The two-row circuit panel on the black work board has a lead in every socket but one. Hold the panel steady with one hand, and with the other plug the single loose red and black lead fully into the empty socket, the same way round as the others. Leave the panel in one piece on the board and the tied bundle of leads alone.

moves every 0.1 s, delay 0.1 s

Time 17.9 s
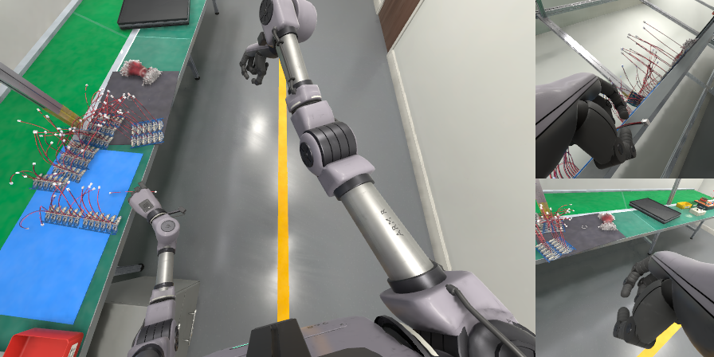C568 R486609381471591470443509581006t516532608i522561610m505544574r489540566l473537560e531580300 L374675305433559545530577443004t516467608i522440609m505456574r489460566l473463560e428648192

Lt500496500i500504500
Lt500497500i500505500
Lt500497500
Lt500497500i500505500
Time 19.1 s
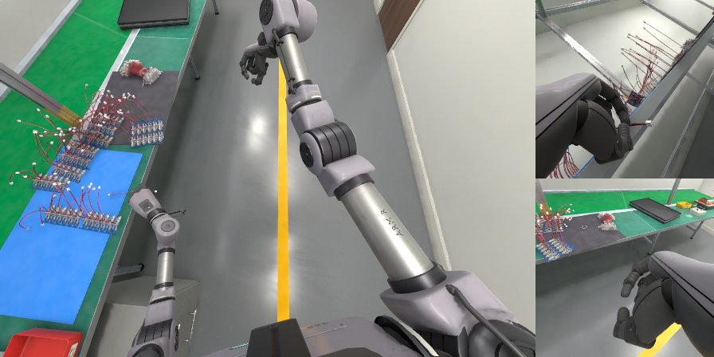C568 R487609381471591469443509581006t516532608i522561610m505544574r489540566l473537560e531580300 L374675305433559545530577443000t515459608i521450609m505456571r489460564l473463557e428648192

Lm500500497r500500497l500500498
Lm500500497r500499497l500499498
Lt501498499i500503499r500499498
Lr500499500l500499499
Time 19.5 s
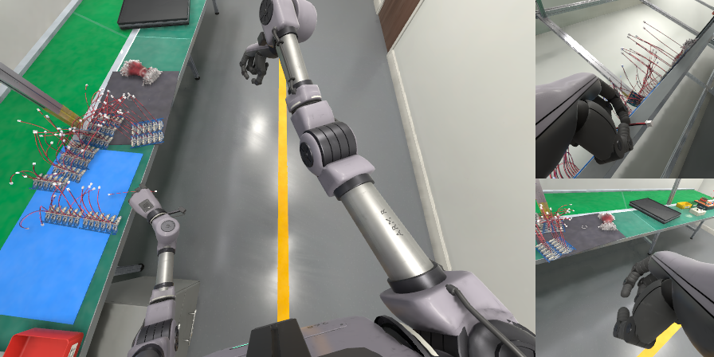C568 R487609381471591469443509581006t516532608i522561610m505544574r489540566l473537560e531580300 L374675305433559545530577443000t515459608i521450609m505456568r489460560l473462555e428648192

L500499500t500498499i500502499m500500501l500499500
L500492500t500498499r500500501l500500501
L499484500r500500501
L499478500
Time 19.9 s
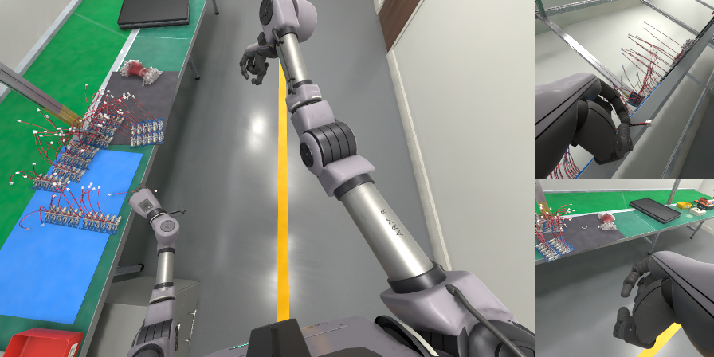C568 R487609381471591469443509581006t516532608i522561610m505544574r489540566l473537560e531580300 L373674305433559545530577443000t515460608i521450609m505456567r488459559l473461554e428648192

L498476500
L499479500
L499486500i500501499
L500492500
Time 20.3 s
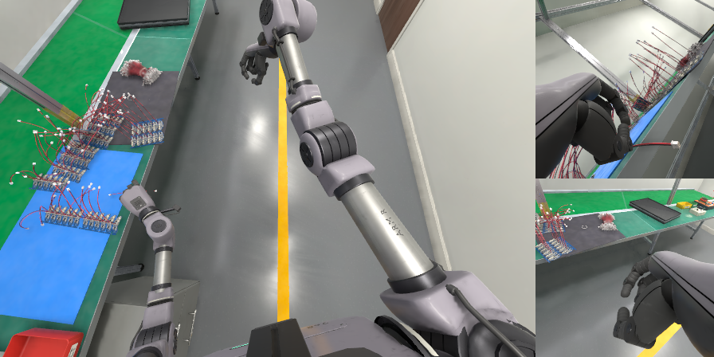C568 R486609381471591469443509581006t516532608i522561610m505544574r489540566l473537560e532580300 L373665305434560545530576443000t515460608i521450609m505456567r488459560l473462555e428648191

hold
hold
hold
L504506498500499500500t501499499i500501499m500500501r500500501l500500501
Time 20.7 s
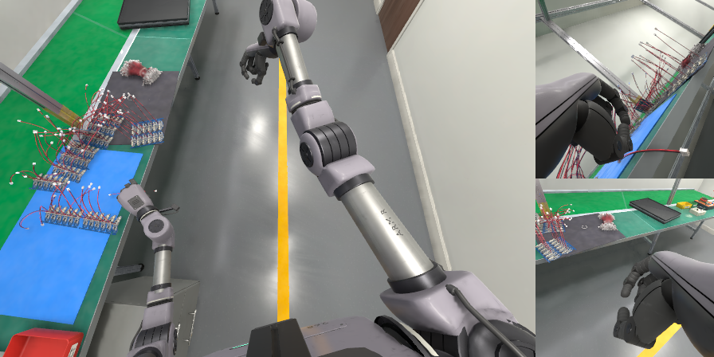C568 R487609381471591469443509581006t516532608i522561610m505544574r489540566l473537560e531580300 L373663305433560545530577443000t515460608i521449609m505456567r488459560l473462555e428648191

L508512496t500503500i500496500m500500503r500501503l500500502
L510517495t500507500i501491500m500500506r500501505l500501504
L509518495t500508501i501490501m500500506r500501505l500501504
L505516497500500501500t500506500
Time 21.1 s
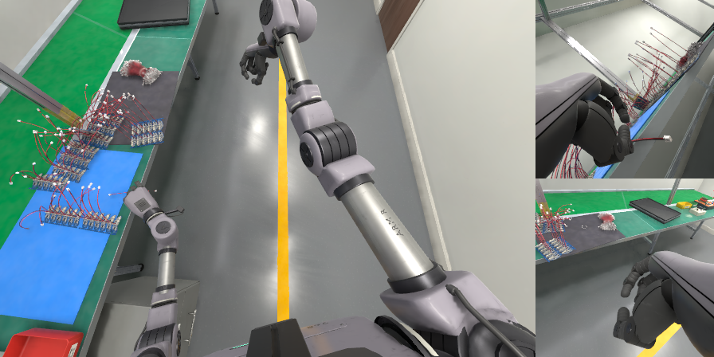C568 R487609381471591469443509581006t516532608i522561610m505544574r489540566l473537560e531580300 L375667304433559544530577443000t515462608i522446609m505456571r489459563l473462557e430648190

R500500500 L501512499
L500507500t501500500i500500499
Li500501500
L500500500t500499500
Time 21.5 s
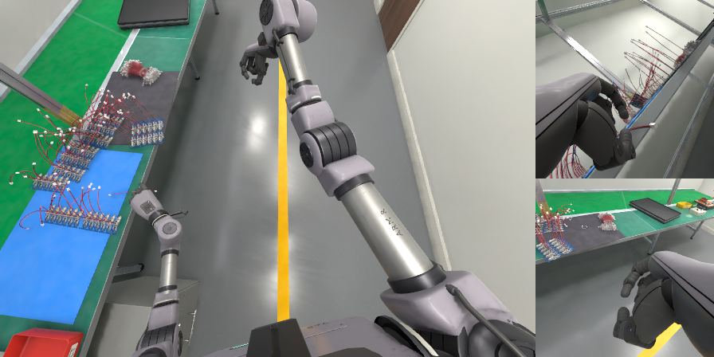C568 R487609381471591469443509581006t516532608i522561610m505544574r489540566l473537560e531580300 L377672303432559544530577443005t515468608i522439610m505456574r489460566l473462559e431648190

hold
L499500501i500501500
L495504504501499499500
L490507508501498498500
L489507509
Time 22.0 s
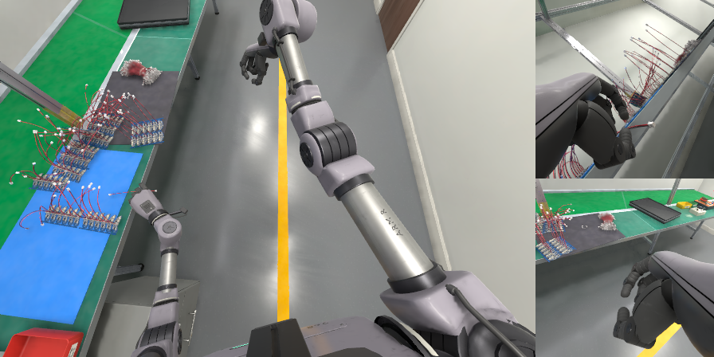C568 R487609381471591469443509581006t516532608i522561610m505544574r489540566l473537560e531580300 L376673304432559544531577444004t515467608i522440610m505456574r489460566l473462559e430648191

L492506506500499499500
L496504503
hold
hold
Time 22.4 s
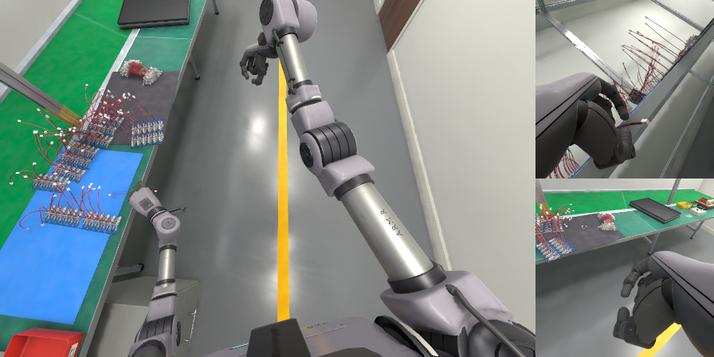C568 R487609381471591470443509581006t516532608i522561610m505544574r489540566l473537560e531580300 L372676307433560543533577445004t515467608i522441610m505456574r489460566l473462559e429648195

L500500500
Lt500499500i500502500
Lt500496500i499505500
hold
Lt500496500i499505500
Lt500497500i499505500
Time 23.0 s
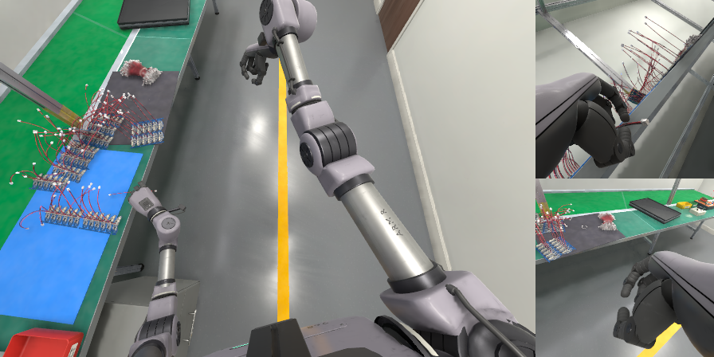C568 R487609381471591469443509581006t516532608i522561610m505544574r489540566l473537560e531580300 L373676307433560543533577445000t515465608i522444610m505456574r489460566l473462559e429648195

Lt500497500
Lt500496500i500503499
Lt501500499
Lt501498498i500504497m500500497r500500498l500500498
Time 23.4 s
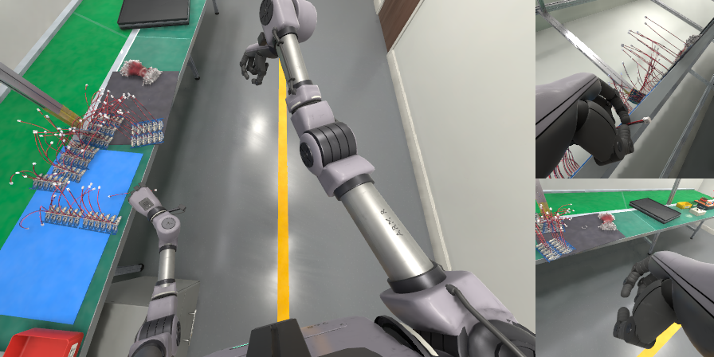C568 R487609381471591469443509581006t516532608i522561610m505544574r489540566l473537560e531580300 L372676307433560543533577445000t515461609i521449610m505456574r489460566l473462559e429648195

Lt501498498r500500497
Lt501496498i500504498m500500497l500500497
Lm500500497r500500497
Lm500500497r500500497l500500498
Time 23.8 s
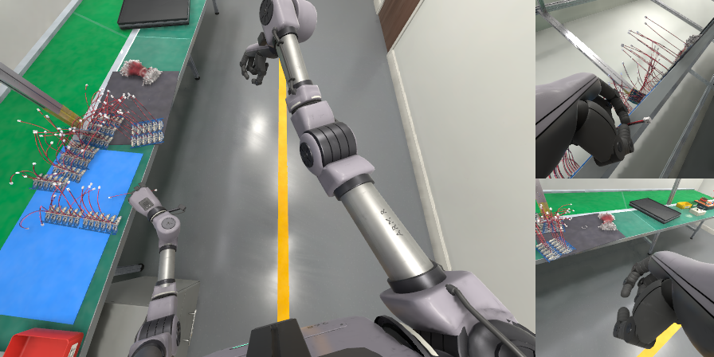C568 R487609381471591469443509581006t516532608i522561610m505544574r489540566l473537560e531580300 L372676307433560543533577445000t515462608i521450609m505456572r489460563l473462557e429648195

Lt500497499m500500497l500500498
Lm500500497r500500497l500500498
L500499501m500500497l500499498
R499500499500499500500 L500493510
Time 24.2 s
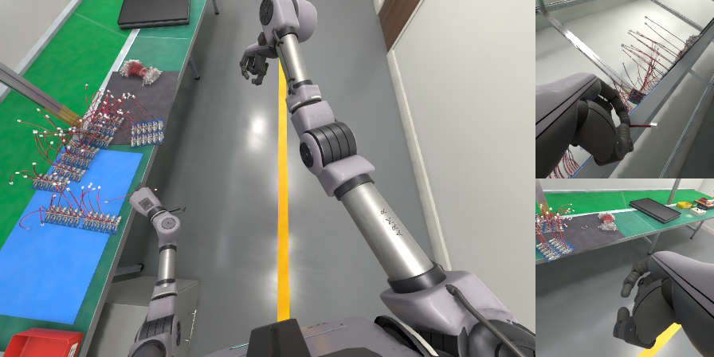C568 R487609381471591469443509581006t516532608i522561610m505544574r489540566l473537560e531580300 L372676307433560543533577445000t515460608i521451609m505456568r489460560l473462555e429648195

R498500498500498500500 L500487520500500499500t501497499i500503498m500499498r500499499l500499499
R497500498500497501500 L500483528500502495500
R497501497500496501500 L500481530499504491500
R497502495500495501500 L499481526498506487500m500500499r500499499l500499499
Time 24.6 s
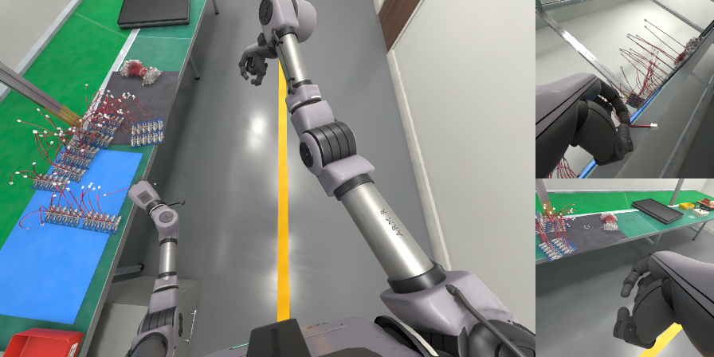C568 R486609381472591469441509580006t516532608i522561610m505544574r489540566l473537560e531580300 L373673312434561543534576445000t515460608i521451609m505456565r488459558l473461553e429648201

R496501495500496501500 L498482522498506485500
R496501495500496501500 L498481520498507483500
R497501496500496501500 L499478521498507483500
R497500496500496501500 L499477520498507484500
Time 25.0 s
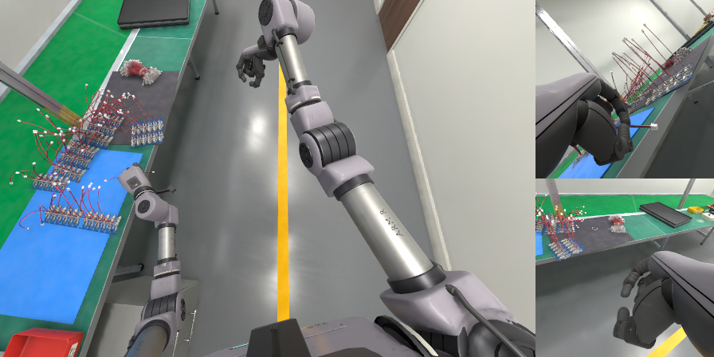C568 R484610379472590467436508576006t516532608i522561610m505544574r489540566l473537560e531580300 L372664324454575547544566439000t515460608i521451609m505455564r488458557l472460552e430647209

R497500496501496501500 L499475519498508483500
R496501496501495501500 L499473517497508483500
R496501496500495501500 L499470516497508483500
R496500496500496501500 L499468515497508483500
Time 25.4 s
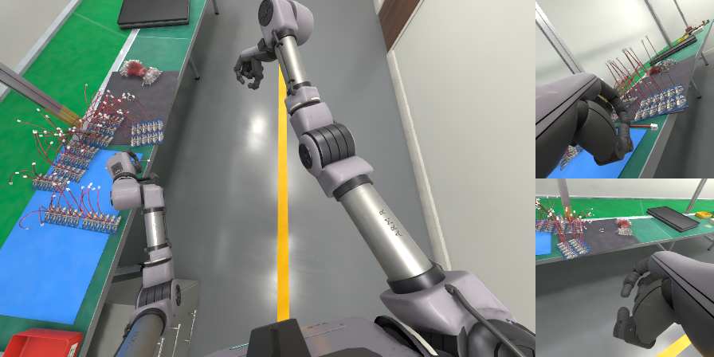C568 R483610377473590466431506572006t516532608i522561610m505544574r489540566l473537560e531580299 L373654332479585549551552432000t515460608i521451609m505455564r488458557l472460552e425644218

R497500496500496501500 L498466515498508483500
R496501495500496501500 L498465513498508483500
R497500496501496502500 L498464511498507483500
R497501496501496502500 L498462510497507483500
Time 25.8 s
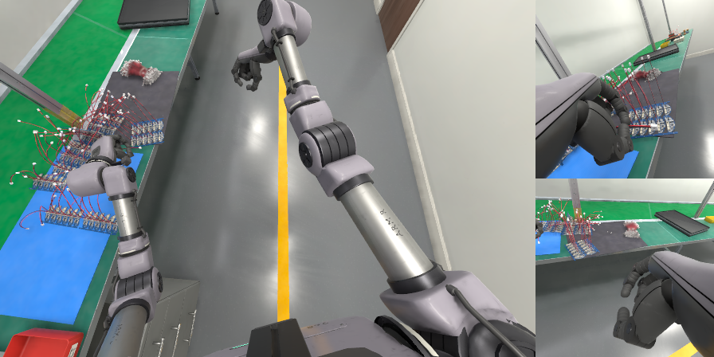C568 R482610375474590465426505568006t516532608i522561610m505544574r489540566l473537560e531580299 L373640338506588547554537424000t515460608i521451609m505455564r488458557l472460552e414636227

R497500496500496501500 L498462509497508483500
R497500495500496501500 L498461509498508483500
R497500496501496501500 L498462508498508483500
R497501495501496501500 L499463507498508483500
